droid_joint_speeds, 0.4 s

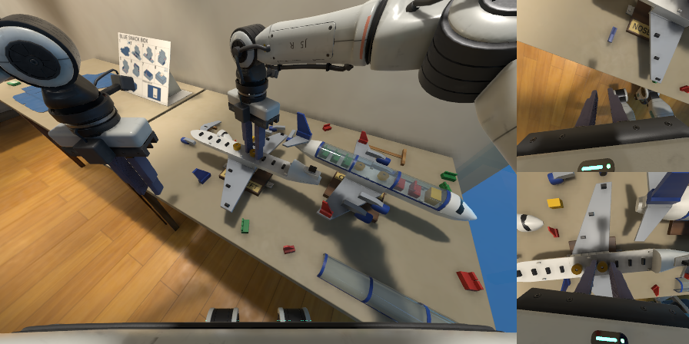R joints 111 -2 -118 60 -57 79 97, 533 13 129, 0 0 -100, -69 -72 0, 31. L joints 127 57 -117 120 110 -85 -123, 378 245 159, 0 0 -100, -2 -100 0, 25. Torso joints 269. Base. Head 0 49. Camera 148 0 475, 66 0 -75, 0 -100 0

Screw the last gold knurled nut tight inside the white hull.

[-0.13, 0.08, 0.26, 0.02, -0.27, 0.12, -2.04, 0.76, 0.00, 0.00, 0.00, 0.00, 0.00, 0.00, 0.00, 0.80, 0.000, 0.000, 0.000, 0.000, 0.00, 0.00]
